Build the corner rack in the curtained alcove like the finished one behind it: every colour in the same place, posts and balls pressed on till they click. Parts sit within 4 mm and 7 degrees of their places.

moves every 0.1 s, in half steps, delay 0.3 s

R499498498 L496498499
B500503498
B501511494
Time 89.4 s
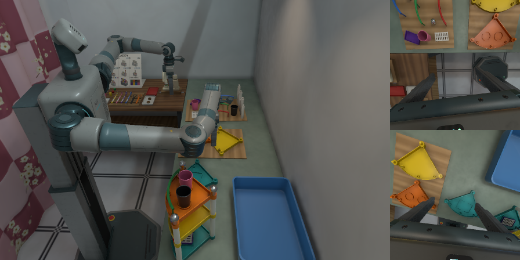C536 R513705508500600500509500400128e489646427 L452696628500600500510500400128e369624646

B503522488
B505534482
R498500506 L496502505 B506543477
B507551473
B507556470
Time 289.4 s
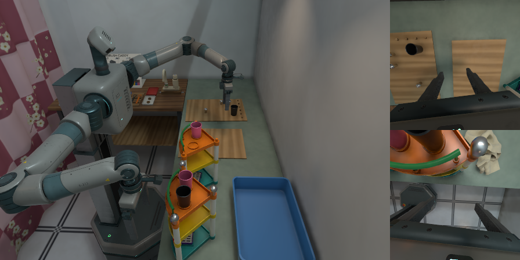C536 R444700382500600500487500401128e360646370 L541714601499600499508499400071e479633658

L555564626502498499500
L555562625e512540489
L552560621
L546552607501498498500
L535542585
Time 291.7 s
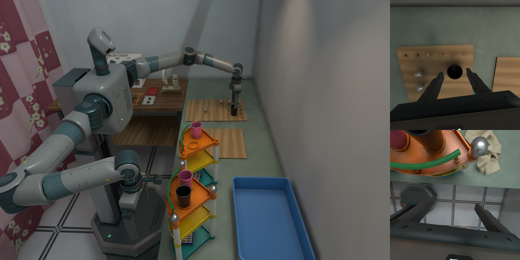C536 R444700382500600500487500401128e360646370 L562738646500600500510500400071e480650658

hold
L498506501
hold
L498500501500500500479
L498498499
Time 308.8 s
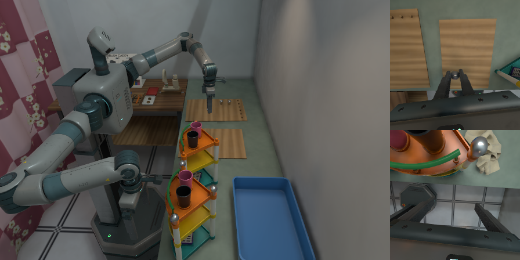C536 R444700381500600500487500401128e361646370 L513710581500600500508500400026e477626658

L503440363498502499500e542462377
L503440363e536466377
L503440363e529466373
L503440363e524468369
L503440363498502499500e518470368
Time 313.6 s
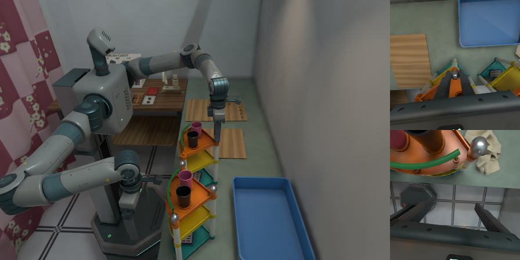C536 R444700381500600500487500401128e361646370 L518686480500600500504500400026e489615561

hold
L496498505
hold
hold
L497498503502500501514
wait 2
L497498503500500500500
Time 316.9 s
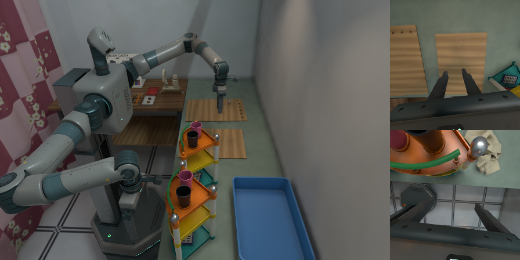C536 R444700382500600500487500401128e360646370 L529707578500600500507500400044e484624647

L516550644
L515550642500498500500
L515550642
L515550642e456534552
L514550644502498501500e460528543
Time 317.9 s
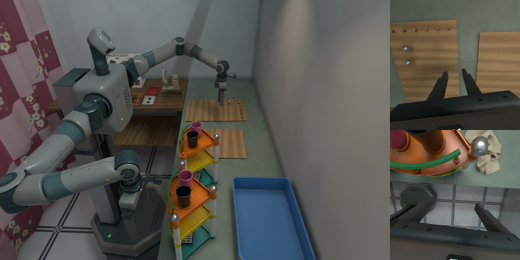C536 R444700382500600500487500401128e360646370 L535727634499600500508500400044e464638674

L515550642e488528511
L515550642e499528504
L515550642e505530497
L514544631502498499500
L511536612
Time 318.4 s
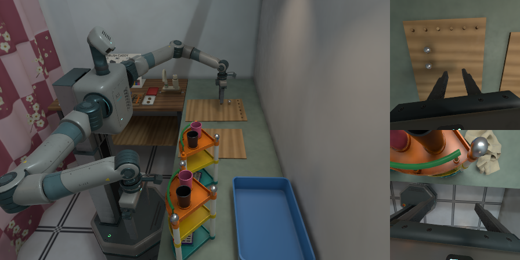C536 R444700382500600500487500401128e361646370 L539737662499600499509499400044e459644679

L508526579
L504514545
hold
hold
hold
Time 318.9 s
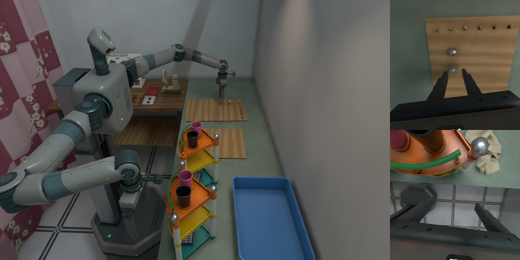C536 R444700382500600500487500401128e361646370 L541745684499600499510500401044e460650678

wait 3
L499498498
hold
hold
L501498498
hold
hold
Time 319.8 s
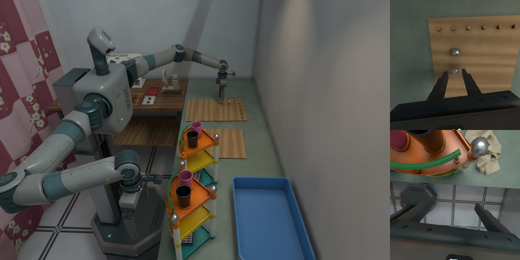C536 R444700382500600500487500401128e361646370 L541746686500600500510500401044e461651678

hold
L498516499
L498536499
L498552499
L498554501
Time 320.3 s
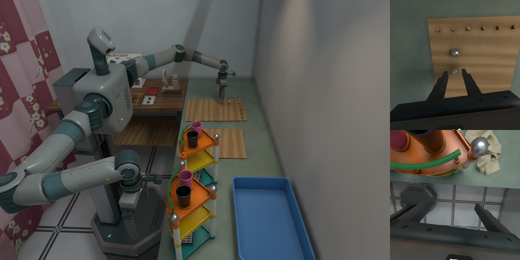C536 R444700382500600500487500401128e361646370 L542746685500600500510500401044e461651678

L498538499
L498520499
hold
hold
hold
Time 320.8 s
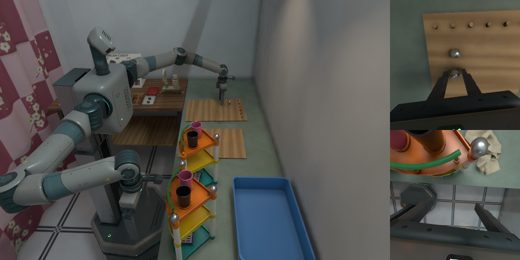C536 R444700382500600500487500401128e361646370 L542755685500600500510500401044e463656676

L498498499500500500460
L498498501500500500460
L498498501500500500474
hold
hold
hold
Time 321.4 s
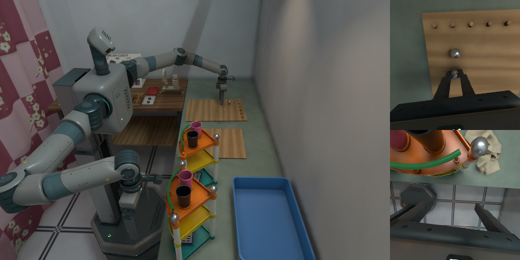C536 R444700382500600500487500401128e361646370 L542755685500600500510500401026e463656676

L498470499
L495442494e495468509
L490414470e482446520
L478404441e472444525
L470406410500498500500e467448526
L464414389499496502500e471458521
L461424378e477460514
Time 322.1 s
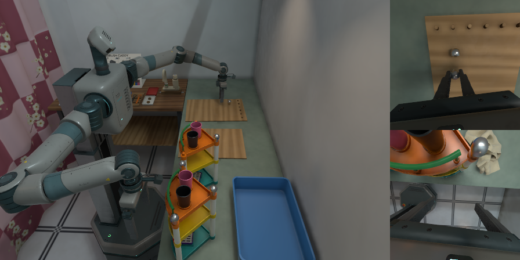C536 R444700382500600500487500401128e361646370 L541749684500600500510500401026e461652678

L459430371499494502500e488466507
L459434369e496470501
L458438367498494501500e501470496
L458438367e509470490
L458440367498494501500e517470484
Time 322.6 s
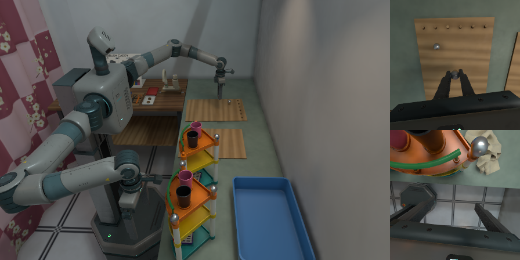C536 R444700382500600500487500401128e361646370 L535732664500600501512501401026e455643682

L458440367e523472480
L458440367499494502500e531468472
L458440367e537466465
L458440367498496499500e541460458
L458440367498496499500
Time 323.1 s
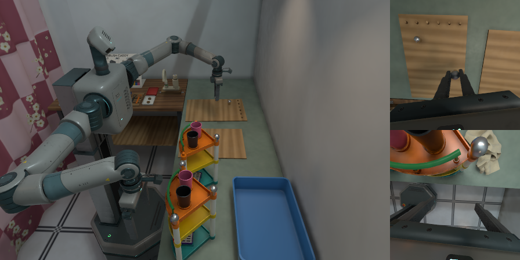C536 R444700382500600500487500401128e361646370 L528721638500600501516501401026e456637681

L457440369498496499500
L457440369498494501500
L459440369
L459442369499494502500e555452426
L457442369e553444420
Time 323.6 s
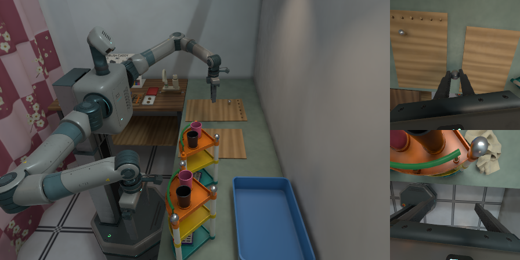C536 R444700382500600500487500401128e361646370 L520709611500600501519501402026e463629674

L457440369500496500500
L457440369498496499500
L457440369498496499500
L457440369498494501500
L459440369e540446393
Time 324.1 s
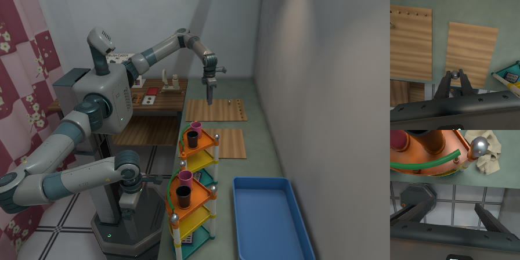C536 R444700382500600500487500401128e361646370 L512698585500600501522501402026e474620660

L459440369499494502500
L459440369
L457442369498494499500
L457444369498494499500
L457448369498494499500e514452375
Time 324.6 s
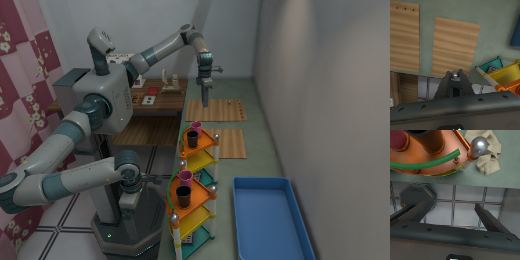C536 R444700381500600500487500401128e361646370 L505686559500600501525501403026e482609640

L456454366498496499500
L459466371498496499500
L467494399
L476520433
L486528469
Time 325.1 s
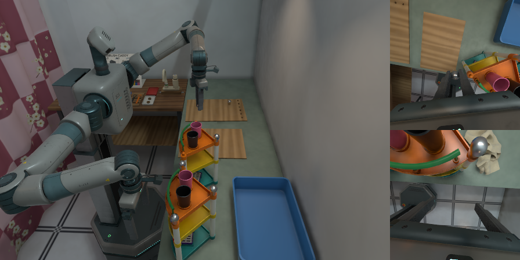C536 R444700381500600500487500401128e361646370 L497675532500600501529501404026e486599616

hold
hold
hold
hold
hold
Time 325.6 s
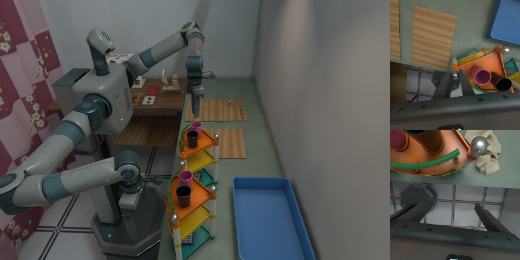C536 R444700381500600500487500401128e361646370 L493677518500600500530500405026e488598603

L499512502
L499526504
L499534504
L499534504
L497530503
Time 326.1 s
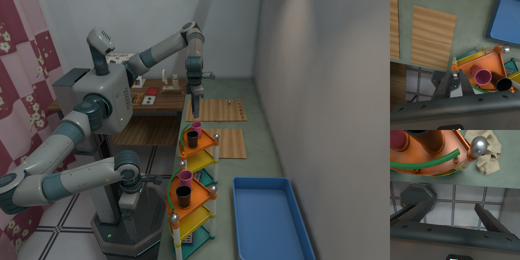C536 R444700381500600500487500401128e361646370 L493677518500600500530500405026e488599603

L497528503e505510491
L497530503
L498534501
L498536501
L498542501
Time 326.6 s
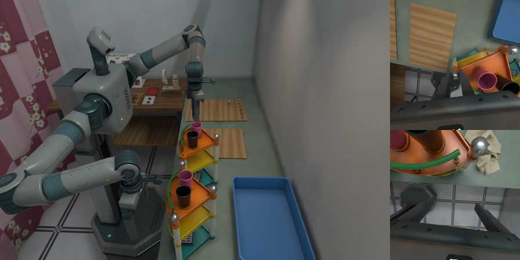C536 R444700381500600500487500401128e361646370 L493684518500600500530500405026e490602602

L498544501
L498540501
L498530501
L498518501
L498506501
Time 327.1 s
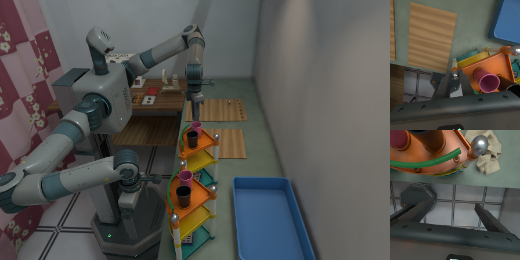C536 R443699382500600500487500401128e361646370 L493686518501600499531499405026e490603602

L497498503
L497496503
hold
hold
L495496503
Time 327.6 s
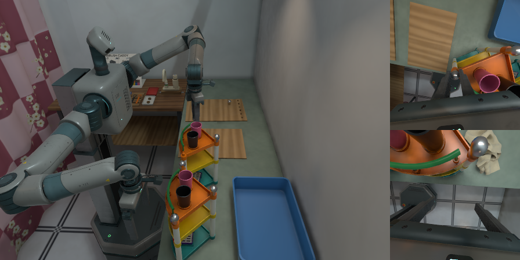C536 R444700381500600500487500401128e361646370 L493686518500600500531500405026e490603602

hold
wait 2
L498498501500502500514
hold
L498498501
hold
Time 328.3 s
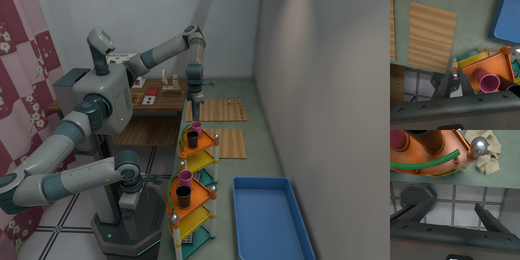C536 R444700381500600500487500401128e360646370 L493686518500600500531500405026e490603602

L497494503
L499472502
L500448506500498500500
L511440534
L523452569500500500503e484482562
L539482603501506496500
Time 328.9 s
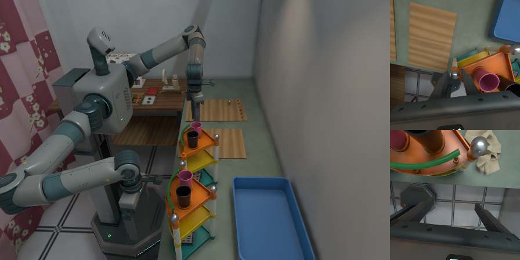C536 R444700381500600500487500401128e361646370 L493685518500600500530500405040e490602602

L547512624502510494500
L549534631502512492500
L551546632503512490500
L549550631503512490500e484544612
L549554631502512492503e478546610
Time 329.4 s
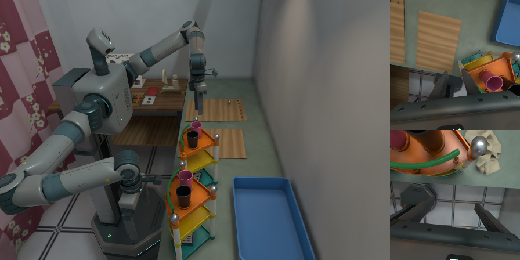C536 R444700381500600500487500401128e361646370 L498678530502600500528500404043e487600615

L549554631502512492500e474550609
L549556631502510492500e470550604
L549556631502510492500e466552601
L549556631502510492500e461550599
L549556631502510494500e458550594
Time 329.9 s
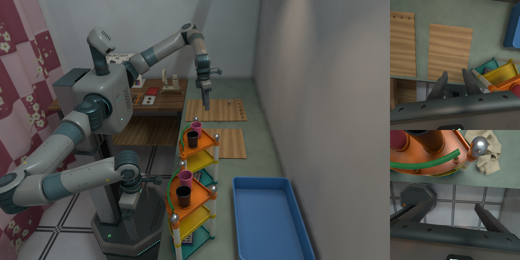C536 R444700381500600500487500401128e360646370 L508688556507600501520499402046e483609638

L547556631502510494500
L549556631502508494500
L549556631502508492500
L549556631502508492500
L549556631502508492500e452546563
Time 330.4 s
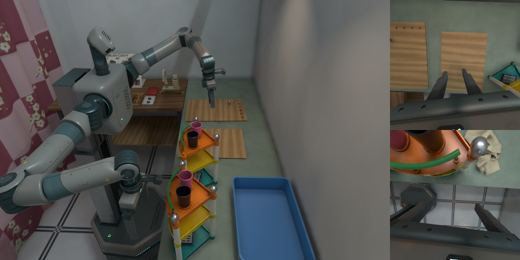C536 R444700382500600500487500401128e360646370 L518699581511599501513499401046e475619657

L549556631502508494500e451546561
L549556631500510492500e453542553
L549556631500512492500e454542549
L549556631501512490500e455542545
L550554629501512490500e462538537
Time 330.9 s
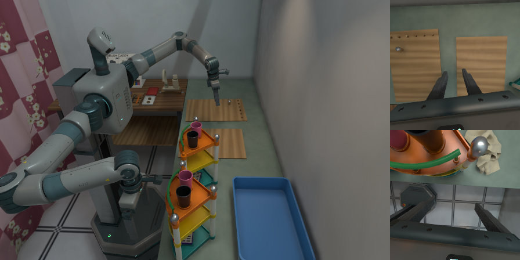C536 R444700382500600500487500401128e360646370 L528711607516599501507500400046e465629672

L550554629501512490500e466536532
L550554629500512492500e472534525
L548556629500512492500e480536519
L550556629500510492500e483532514
L550556629501510490500e491530508
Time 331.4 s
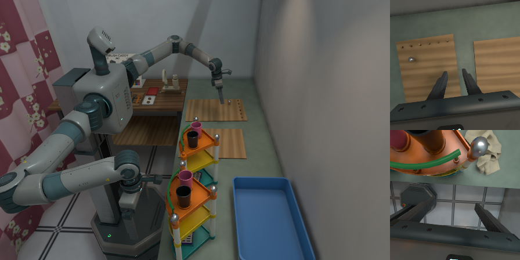C536 R444700382500600500487500401128e361646370 L538722632521598499499499400046e456637681

L550554629501510490500
L550552629501510490500
L548552629500510492500
L547552624500510492500
L541546608502508492500
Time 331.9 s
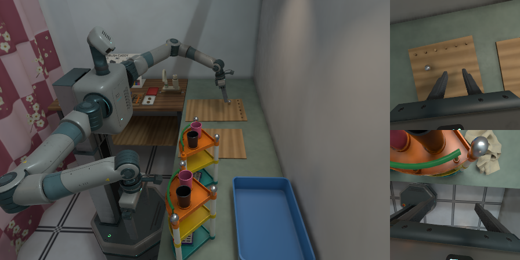C536 R444700382500600500487500401128e361646370 L548733657525597497491499400046e453643684

L534536585502506494500
L522522554502504494500
hold
hold
hold
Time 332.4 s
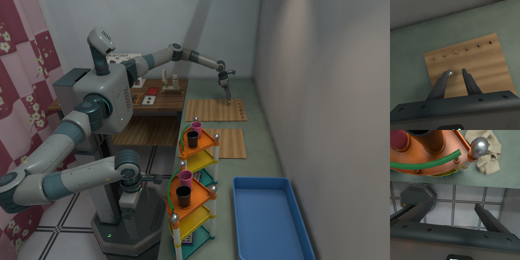C536 R444700382500600500487500401128e361646370 L557743680529595495485499401046e457651681

hold
hold
L498518499
L498538499e518512487
L496556499e522520483
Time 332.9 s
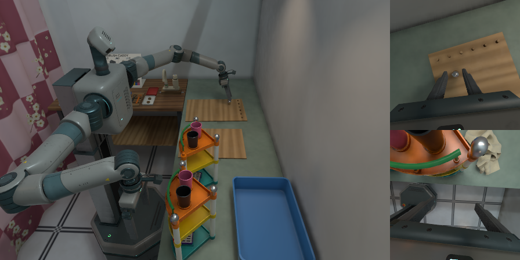C536 R444700382500600500487500401128e361646370 L559745684531595495484500401046e457653681

L498558499e520526483
L498542501
L498522499500500500500
hold
hold
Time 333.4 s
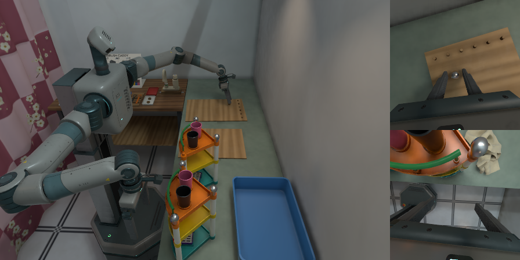C536 R444700382500600500487500401128e361646370 L559753684531595495484500401046e459655679

hold
L498498499500500500460
L498498499500500500460
L498498499500500500472
hold
hold
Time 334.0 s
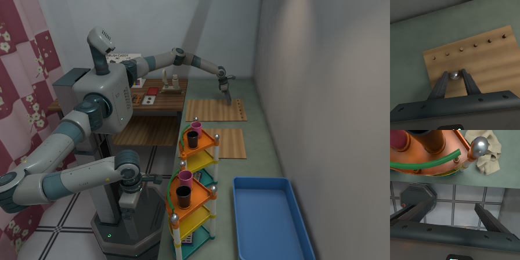C536 R444700382500600500487500401128e360646370 L559755684531595495484500401028e460657678

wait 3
L498472501
L498440499
L494402492
L490378478
Re504500501 L481370457e468438524
L475374434500502500500e470442523
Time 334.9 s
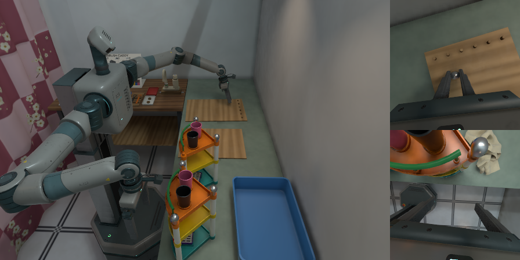C536 R444700382500600500487500401128e360646370 L559750684531595495484500401026e459656679

L468388411499506502500e467448520
L462402395499512502500e470458516
L457416385499516502500e480466511
L453428376500518500500e485474508
L450438371499518502500e491478504
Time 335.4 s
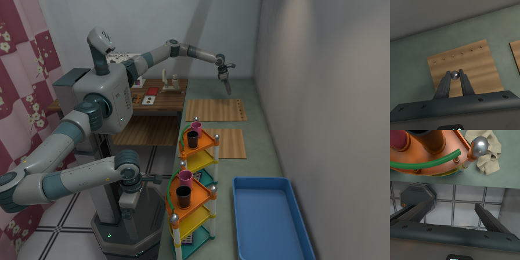C536 R444700382500600500487500401128e360646370 L555727673531595495482501402026e452645684

L449446366498518501500e501480498
L452450365498516501500e509478492
L450454365498516499500e514474487
L451454363500516500500
L448456364500516500500
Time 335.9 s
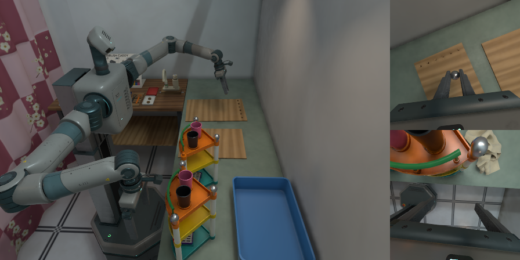C536 R444700382500600500487500401128e361645370 L546714648530595492471501404026e448639686

L448454364499516502500
L450454365498514501500
L450454365498514501500e545464461
L450456365498514501500e548462456
L450454365500516500500e553456449
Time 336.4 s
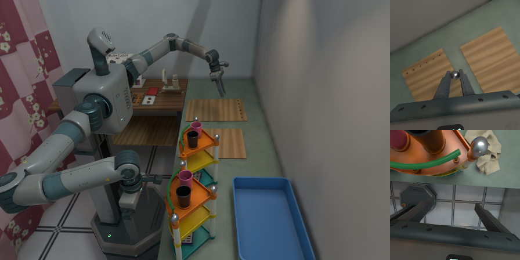C536 R444700382500600500487500401128e361646370 L537705621529595489462501408026e452634684

L449456366500516500500e554456443
L449456366500514500500e556454437
L449456366498514501500e559456428
L450454365498514501500e558452423
L450454365498516501500
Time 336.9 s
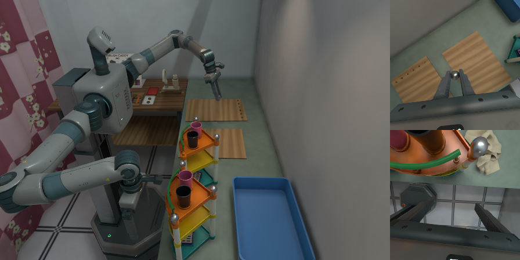C536 R444700382500600500487500401128e361645370 L528696594528595486453501412026e461626675

L449454366500516500500
L449454366500516500500
L449454366500514500500e551448398
L449454366498514499500e546448393
L449454366498514499500e541448389
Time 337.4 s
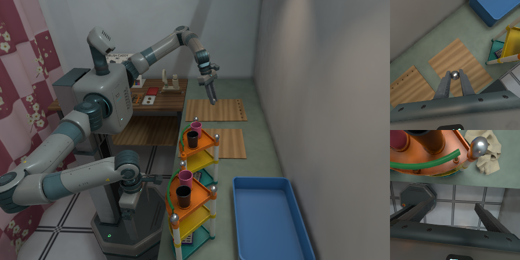C536 R444700382500600500487500401128e360645370 L519687567526595483444501417026e472617660

L448454366498516501500e538454386
L449454366498516501500e532456382
L449456366498516499500
L449456366498514499500
L449456368500514500500
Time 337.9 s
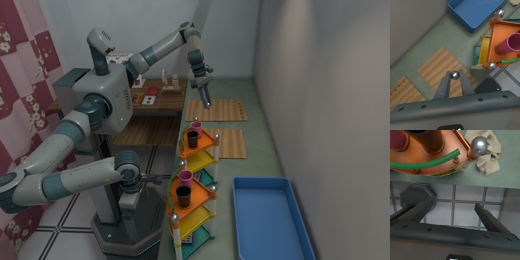C536 R444700381500600500487500401128e360646370 L509679540524595481436501423026e481606639

L449454368500514500500e510464372
L449454368498514499500e504466372
L449454366498514499500e498468372
L448454366498514499500e494474371
L449456366498516499500e490480370
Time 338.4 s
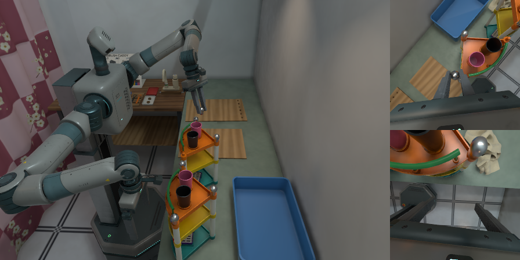C536 R444700381500600500487500401128e361646370 L500670514522595479429501429026e486598615

L449458366498516499500e486484371
L449464366498518499500e482490370
L448472364498518499500e481498367
L448490364498518499500e479510367
L449510368498516499500e478522369
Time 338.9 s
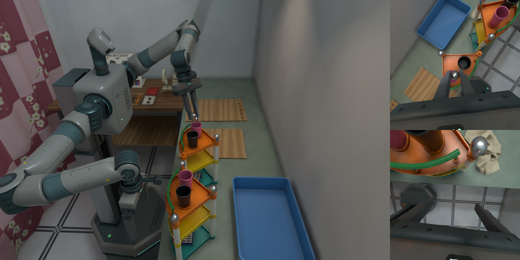C536 R444700381500600500487500401128e361646370 L491662487519595477422501437026e484592590

L454548387498512499500e484536385
L464578410e493546404
L476592445e503548434
L487584473e509542461
L493556494
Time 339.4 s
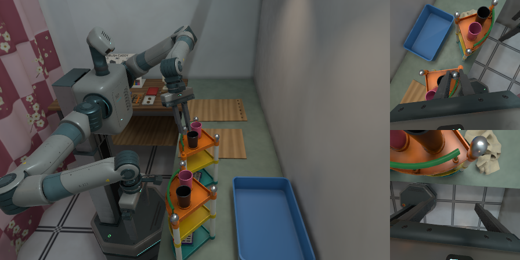C536 R444700381500600500487500401128e361646370 L482663461517595475416501446026e480594564

L498530501
hold
hold
hold
L497498503
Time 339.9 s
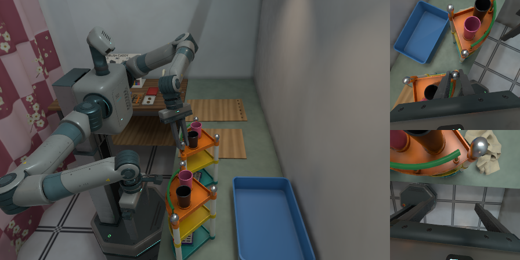C536 R444700382500600500487500401128e361645370 L480677455517595474416500446026e481600557

L497506503
L498518501
L499530502
L500532500
L499530502
L498528501
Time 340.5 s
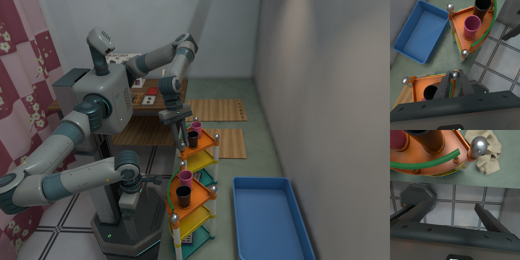C536 R444700381500600500487500401128e361645370 L480678455517595474416500446026e481601556

L497528503
L497532503
L497534503
L497536503e503518488
L497542503e503520488
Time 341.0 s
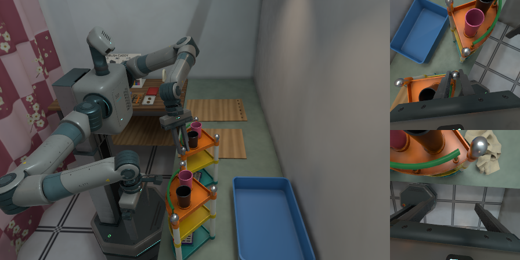C536 R444700381500600500487500401128e361645370 L480684455517595474416500446026e483605555

L498542501
L498536501
L499524502
L499514502
L497502503
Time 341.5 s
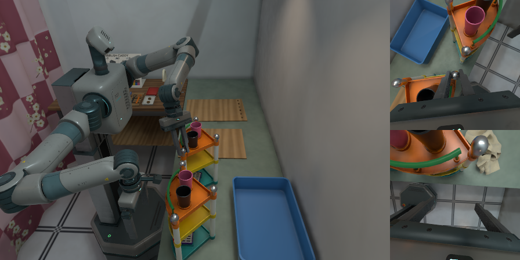C536 R443699382500600500487500401128e361645370 L480686455518594472416501446026e483605555

L497498503
hold
hold
hold
hold
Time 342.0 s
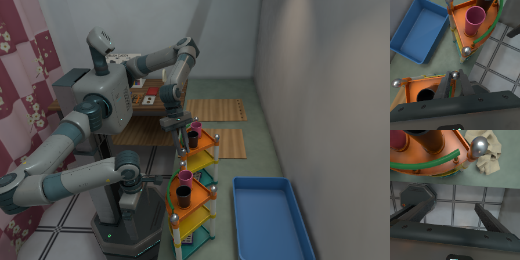C536 R444700381500600500487500401128e361646370 L480686455517595473416500446026e483605555

hold
hold
hold
hold
L494498505
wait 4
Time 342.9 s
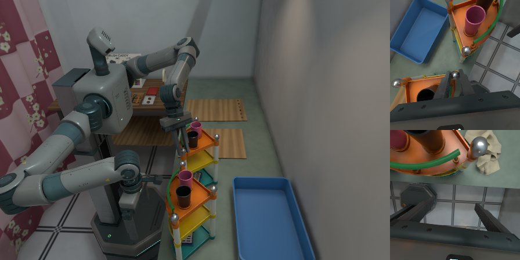C536 R444700381500600500487500401128e361646370 L480686455517595474416500446026e483605555

L497498503502500501514
hold
hold
hold
L499486504
L499464504498500499500
